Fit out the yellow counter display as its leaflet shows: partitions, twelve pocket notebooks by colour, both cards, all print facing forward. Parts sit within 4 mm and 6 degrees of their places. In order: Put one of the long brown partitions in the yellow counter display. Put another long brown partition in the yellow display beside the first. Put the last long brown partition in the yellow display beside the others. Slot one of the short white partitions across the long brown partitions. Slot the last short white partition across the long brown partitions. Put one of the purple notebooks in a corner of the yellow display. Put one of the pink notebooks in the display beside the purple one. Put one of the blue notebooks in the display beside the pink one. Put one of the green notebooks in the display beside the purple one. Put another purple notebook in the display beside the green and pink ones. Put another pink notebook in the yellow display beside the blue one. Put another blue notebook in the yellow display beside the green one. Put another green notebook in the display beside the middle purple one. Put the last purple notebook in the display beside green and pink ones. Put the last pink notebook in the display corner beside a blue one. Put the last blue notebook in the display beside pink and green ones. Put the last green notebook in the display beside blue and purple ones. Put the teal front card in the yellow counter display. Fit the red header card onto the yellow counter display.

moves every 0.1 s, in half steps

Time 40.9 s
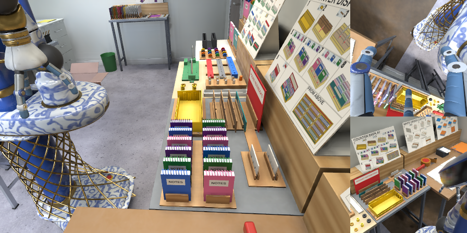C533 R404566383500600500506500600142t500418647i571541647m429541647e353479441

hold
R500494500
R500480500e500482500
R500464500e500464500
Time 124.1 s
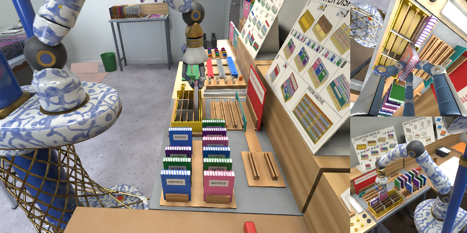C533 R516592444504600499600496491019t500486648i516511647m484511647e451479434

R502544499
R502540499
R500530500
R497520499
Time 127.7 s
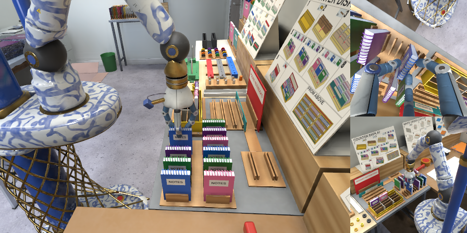C533 R499600386500600500508500600037t500473647i523514647m477514647e448475396

hold
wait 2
Rt500505501i495497500m505496500
hold
Rt500505501i495497500m505496500
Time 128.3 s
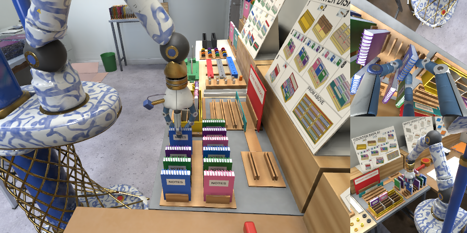C533 R499601386500600500508500600030t500477648i520512647m480511647e448475396

Rt500507500i495497499m505497499
Rt500508499
Rt500509498
Rt500510498i497497500m503497499
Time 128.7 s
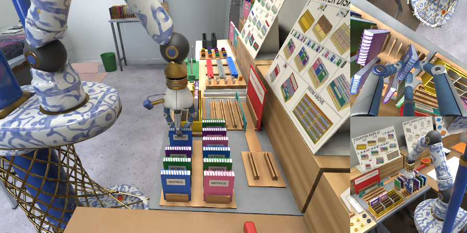C533 R499601386500600500508500600022t500482648i516510647m484510647e448475396

Rt500511497i496495499m504495498
Rt500512496i496493499m505493498
Rt500515493i495491497m505491497
Rt500516491i495489496m505489496
Rm505488496
R500496500
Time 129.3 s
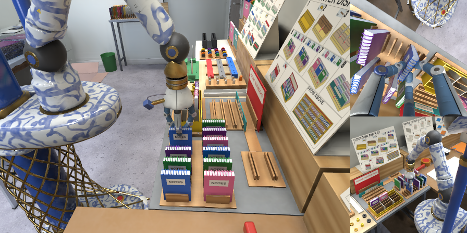C533 R499601386500600500508500600019t500485648i515511648m484511647e448475396

R500470500
R500440500
R500408500
R500388500
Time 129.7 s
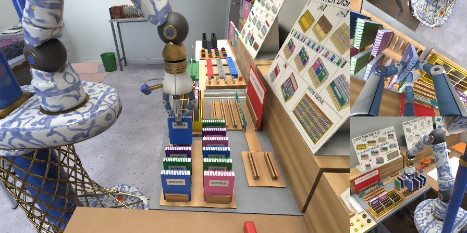C533 R499586386501600500508500600019t500485648i515511648m484510647e441470398

R501386502
R503402503501506502500
R509436516501522502500
R515468531501540502500
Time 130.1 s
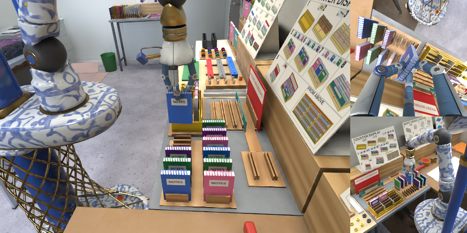C533 R499570388501600500515500599019t500485648i515511648m484510647e431465402

R519490546501560502500
R522500554500572500500
R523502557500574500500
R524500559500576500500
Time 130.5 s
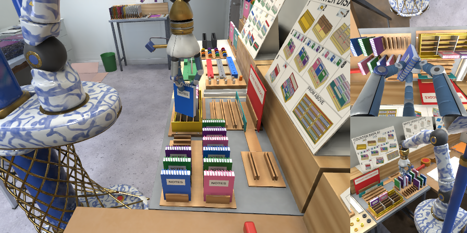C533 R504569400500600499564500576019t500485648i515511648m484510647e433466406

R524500559500578500500
R524500559500576500500
R523500557500576500500
R525502555502576499500
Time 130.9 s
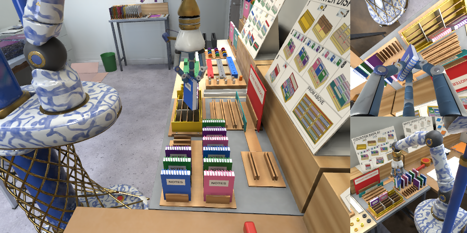C533 R510569412500600499595501531019t500485648i515511648m484510647e438467411

R524504553502572499500
R520510548500562500500
R515534537500540500500
R512558525499520498500
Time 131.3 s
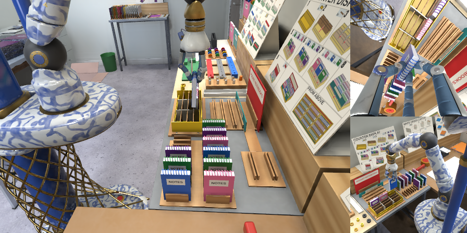C533 R514574421499600499600501493019t500485648i515511648m484510647e443470416

R509562516501508497500
R506554510
R502536506
R502520504
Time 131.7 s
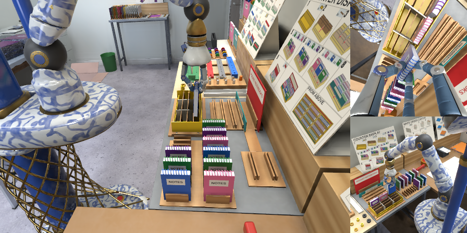C533 R515584423500600500600500491019t500485648i515511648m484510647e449474418

hold
R500502500
hold
hold
hold
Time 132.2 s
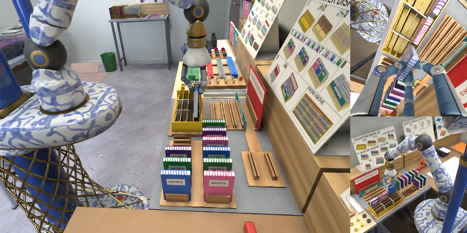C533 R515585423500600500600500491019t500485648i515511648m484510647e449474418

R499506503497498497500
R497514503493496494500
R497516503
R497516503498500496500
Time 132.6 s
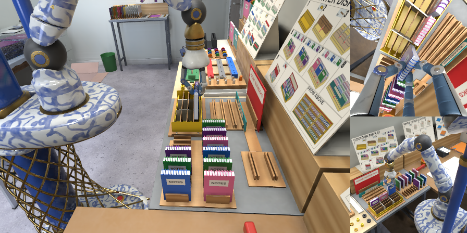C533 R515587424503600497600497493019t500485648i515511648m484510647e449475419

R499514503
R499512503502500499500
R500516500504500500500
R500524496
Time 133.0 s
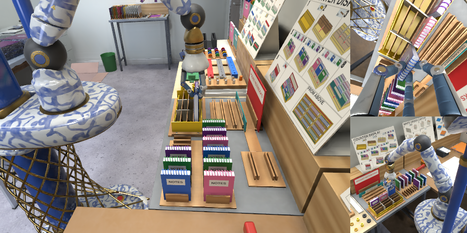C533 R515590424504600498600496493019t500485648i515511648m484510647e451476419

R500532494
R500536496502500499500
R499534498
R501528497
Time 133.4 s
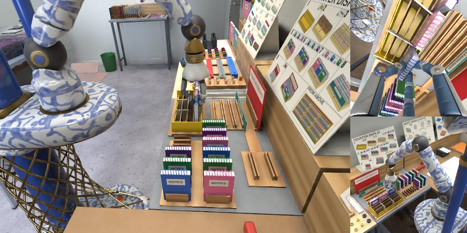C533 R515598423504600500600496493019t500485648i515511648m484510647e454478419

R499522498
R500516500
R498508501
hold
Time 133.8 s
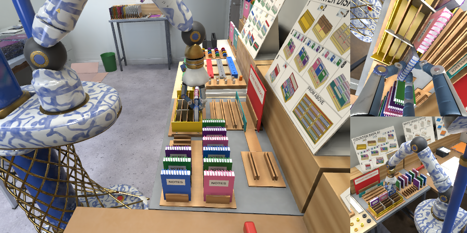C533 R515601423504600500600496493019t500485648i515511648m484510647e456480419

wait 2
R500502500t500508496i498495498m503495498
R500504500t500499500i499500500m501500500
Ri501500500m499500500
Rt500499500i502500500m498500500
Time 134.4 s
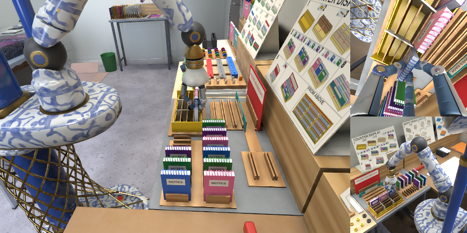C533 R515602423504600500600496493021t500483648i515512648m484511648e456480419

R500496500t500498500i503501500m497501500
R502486499t500498500i504501500m496501500
R502466499t500491499i508503500m492503500
R501448497500496500500i507502499m493503499
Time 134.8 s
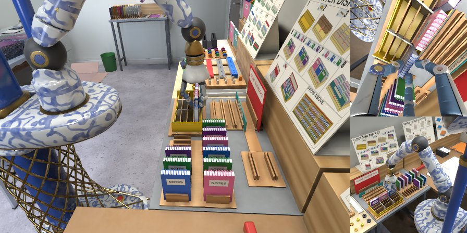C533 R515597423504600500600496493033t500477648i521514647m478513647e455479419

R504450490500484500500t500494499i504501499m497501499
R509464479499468503500i501499499
R515482468499448503500
R516494461501434502500
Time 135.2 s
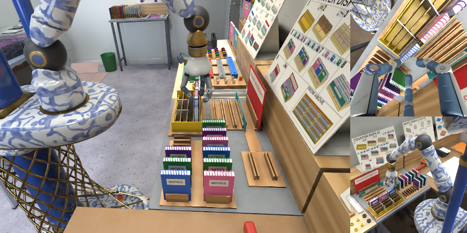C533 R517590418503600500598497522038t500473647i524513646m477514647e452476414

R519500456501428502500
R518502454499428503500i499500500
R518500454498428501500
R516500455500428500500
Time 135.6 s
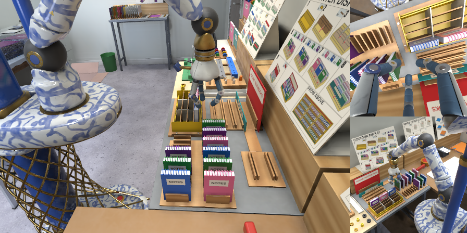C533 R521591409501600501573499568038t500473647i523513646m477514647e455479406

R516500455500428500500
R519500456498428501500
R519500456498428501500
R518502458498432501500
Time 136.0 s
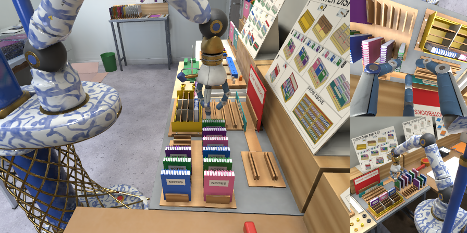C533 R524591399500600500529500596038t500473647i523513646m477514647e457482397

R511514469498450501500
R508524482499468498500
R503534492499484498500
R500536496
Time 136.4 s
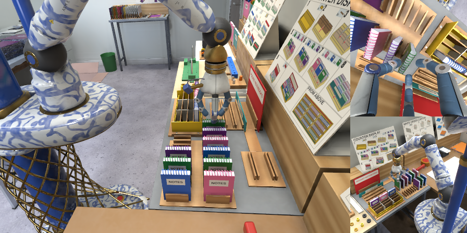C533 R526596395500600500508500600038t500473647i523513646m477514647e460485393

R499530498
R499520498
R498512496
R499508498
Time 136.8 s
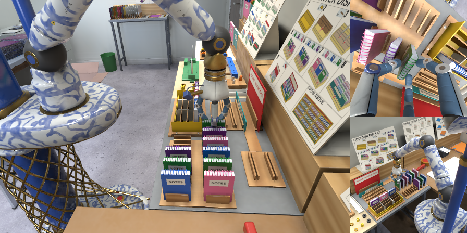C533 R526600395500600500508500600038t500473647i523513646m477514647e462488393

hold
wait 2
Rt500505502i496498501m504497501
hold
R499500498t500506501i496497501m504497501
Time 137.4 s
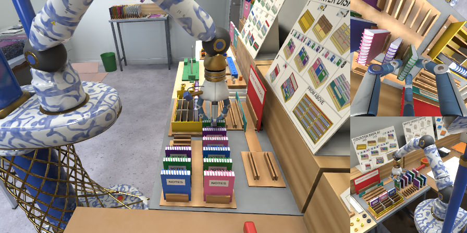C533 R526601395500600499508501600032t500477649i520512647m479512647e462488393

Rt500509498i495497499m506497499
Rt500510498m505497499
Rt500509498i496498499
Rt500510498i495496499m505496499
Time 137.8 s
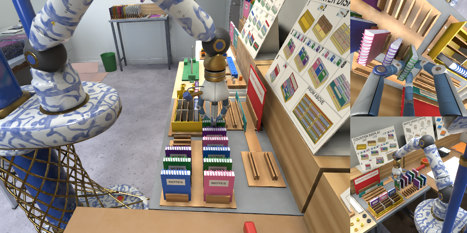C533 R526601395500600499508501600022t500484648i517511647m483511648e462488392

Rt500511496i495494499m507494497
Rt500513494i495493498m507492496
Rt500516493i494490497m506490496
Rt500516491i495489496m505488496
Rt500516491i495488496
R500494500
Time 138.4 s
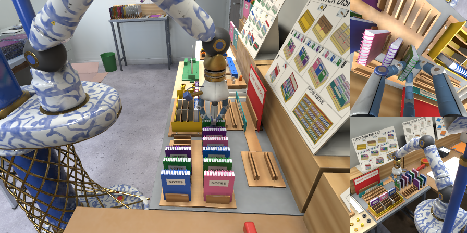C533 R526601395500600499509501600019t500486648i516511648m484511648e462488392

R500470500
R500440500
R500408500
R501388502
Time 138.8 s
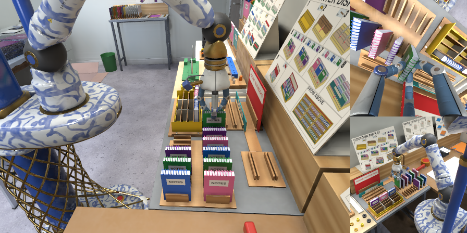C533 R526592395500600499509501600019t500485648i516511648m484511647e457483393

R501390502501500502500
R499404507501504502500
R493434531501522502500
R483466563503542501500
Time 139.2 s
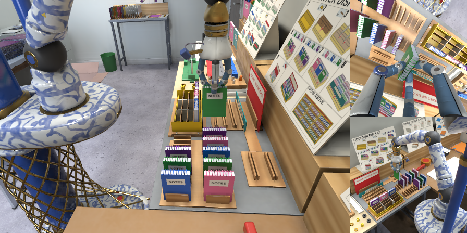C533 R525571396500600500512500599019t500485648i516511648m484511647e450476396

R477490592503560501500
R473496608502570499500
R471500613504576498500
R469500614504576498500
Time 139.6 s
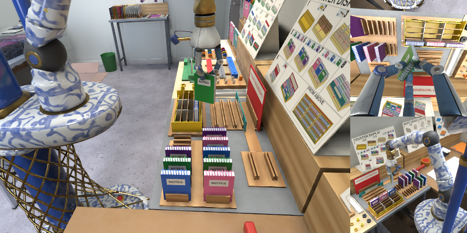C533 R520568419502600501559498580019t500485648i516511648m484511647e446472407

R470500612504576498500
R471500613504576498500
R471500613503576497500
R472502611501576497500
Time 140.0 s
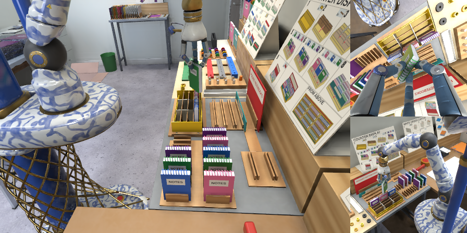C533 R514569443505600501593495537019t500485648i516511648m484511647e442470418

R474504606501572497500
R478510595501562497500
R487536568501542497500
R498560538502520499500
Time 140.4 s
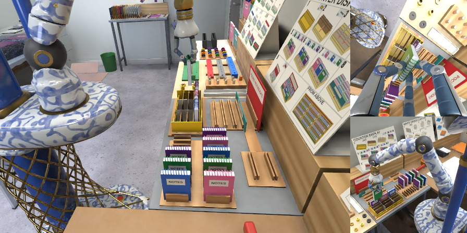C533 R510572462507600499600493495019t500485648i516511648m484511647e443472428

R504564520
R505554511
R502536506
R503520501
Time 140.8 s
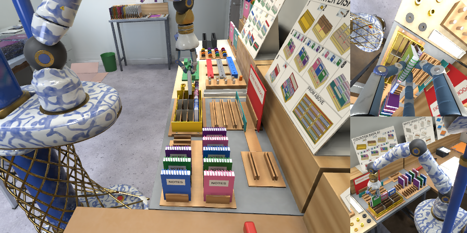C533 R511583465506600499599494492019t500485648i516511648m484511647e448476432

hold
R500502500
hold
hold
hold
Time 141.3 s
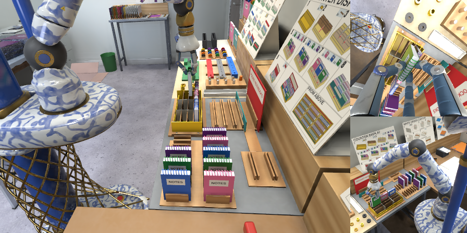C533 R511585466507600500599493492019t500485648i516511648m484511647e449477432

R497506499502502495500
R494514496505502491500
R494516496504500494500
R497514497
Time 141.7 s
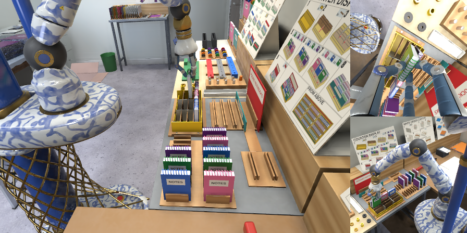C533 R510587465511599502599490491019t500485648i516511648m484511647e448476432

R499512498
R499512498
R500516500497500499500
R499524503496500500500
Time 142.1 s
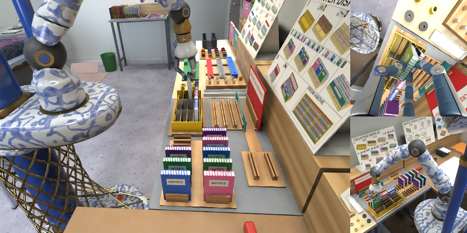C533 R510591465511599501599489491019t500485648i516511648m484511647e449477433

R500532504
R502536504
R503534501
R503528501
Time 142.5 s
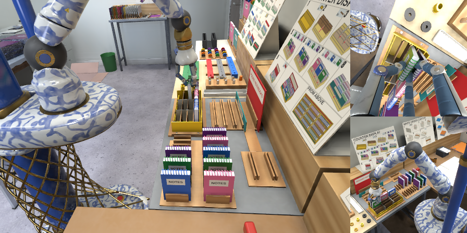C533 R511599466511599500599489491019t500485648i516511648m484511647e452481435

R500522500
R500516500
hold
hold
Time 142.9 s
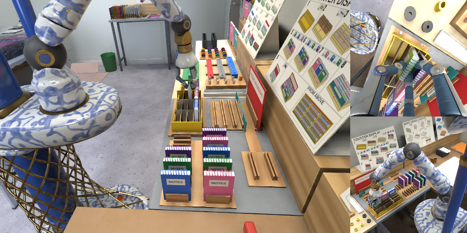C533 R511601466511599500599489491019t500485647i516511648m484511647e454482436

hold
R500504500t500512494i495493497m505493497
Rt500504498i499497499m501497499
R499504498t500499500i501500500m499500500
Rt500499500i502500500m498500500
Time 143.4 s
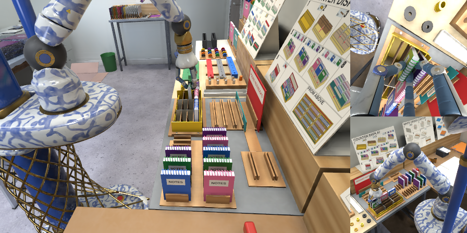C533 R511601466511599500599489491021t500484648i516512648m484512647e454482436

R500498500t500498500i502500500m498500500
R500488500t500498500i503501500m497501500
R500466500t500493500i505502500m494502500
R501448493500498500500t500490499i508503499m491503499
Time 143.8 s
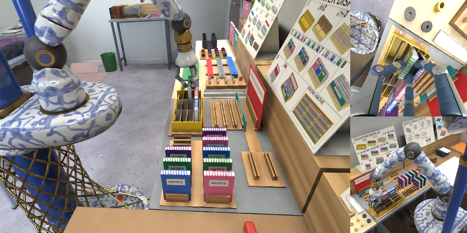C533 R511599466511599500599489491028t500480648i519513648m481513647e453481436

R506448467499482503500t500492499i505502499m494502499
R512464435499464503500t500497499i502500499m498500499
R520482401500446504500m501499500
R524492380500434504500i499499500
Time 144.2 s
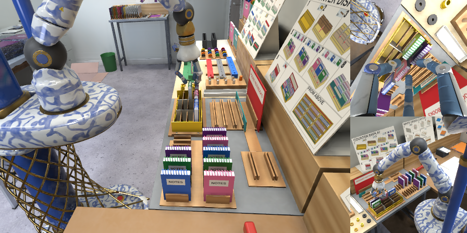C533 R512591457510600501599490509039t500473647i524514647m476515646e451477425

R525498371498428505500
R525500371498426505500
R523500372498426505500
R524500369497426503500
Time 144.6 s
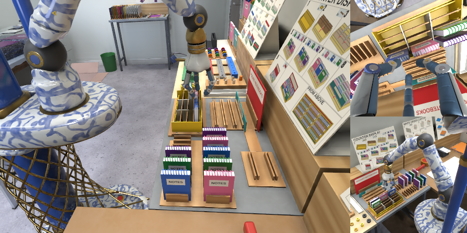C533 R518590426504600504578495563037t500473647i523514647m477514647e454478407

R524500369494428502500
R524502374494428502500
R526500373494428502500
R524502378496432500500
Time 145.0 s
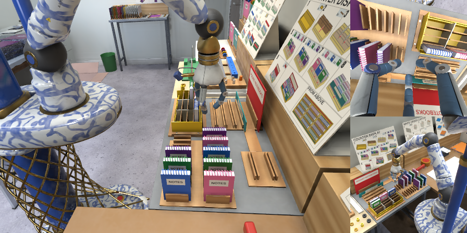C533 R522591399500600502536498593037t500473647i523514647m477514647e456482391

R516512407496448500500
R509524442497466499500
R505534474497484499500
R503536490
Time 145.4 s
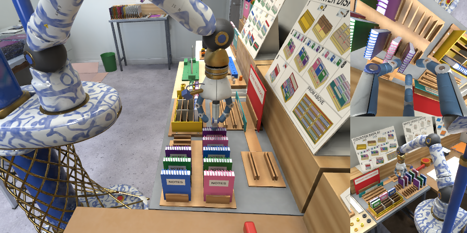C533 R525595385500600500509500600037t500473647i523514647m477514647e457487383

R499532498
R500522500
R500512500
R499506498
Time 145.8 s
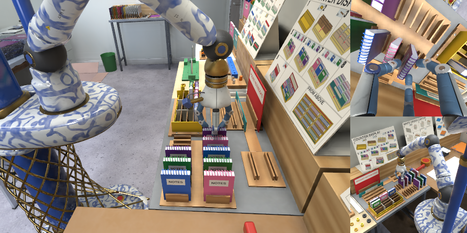C533 R525600384500600500509500600037t500473647i523514647m477514647e459490382

hold
R500502500
hold
hold
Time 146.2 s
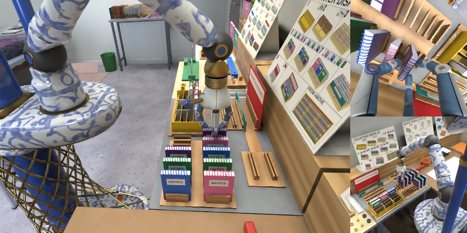C533 R525601384500600500509500600037t500473647i523514647m477514647e459490382

R500498500t500506501i496497501m504497501
Rt500505502
Rt500505501i495497500m505497500
Rt500507500i494497499m506497499
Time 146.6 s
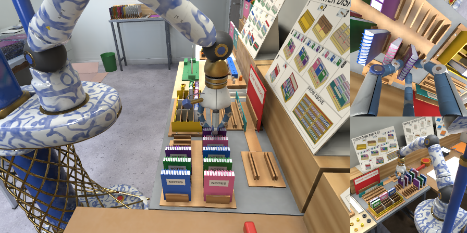C533 R525601384500600500509500600027t500479648i519511648m481511647e459490382

Rt500509499
Rt500509498
Rt500510497i497497499m503496499
Rt500512496i496494498m505494498
Rt500513495i495492497m505492498
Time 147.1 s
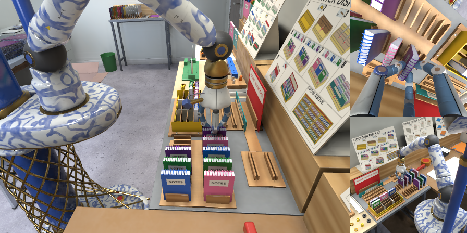C533 R525601384500600500509500600020t500485648i516511648m484512648e459490382

Rt500514494i494490496m505490497
Rt500516492i495488496m505488496
Rt500517491
R500496500
R500472500
R500440500
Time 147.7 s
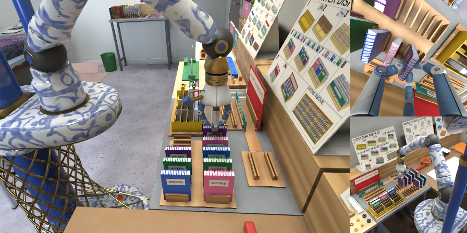C533 R525597384500600500509500600019t500485648i516511647m484511648e459489382

R498406501
R500388500
R500388500
R498402505501504502500
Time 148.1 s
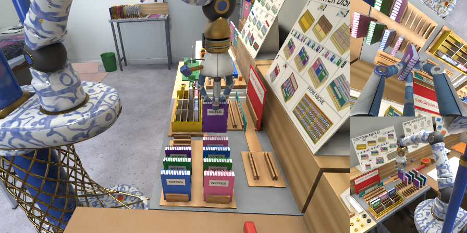C533 R525575384501600500509500600019t500485648i516511647m484511648e451480385

R492434527501522502500
R483466554503542501500
R476490579503558501500
R472498591504570498500
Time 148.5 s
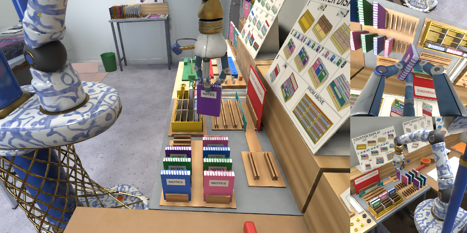C533 R521568397501600501541499591019t500485648i516511647m484511648e446475392

R469500595504576498500
R468500597504576498500
R469500599504576498500
R468500597504576498500
